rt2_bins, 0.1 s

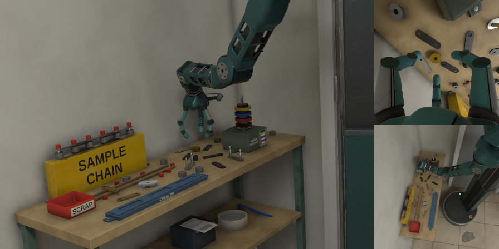R 422 -410 70, 1 0 -100, 4 100 0, 70, tips 0 -43 153, 38 22 153, -37 21 153. Base. Camera -13 1513 571, 23 -94 -23, -97 -22 -8

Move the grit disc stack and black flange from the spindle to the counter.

0 116 125 140 128 129 121 132 128 128 128 128 128 128 128 128 128 128 128 128
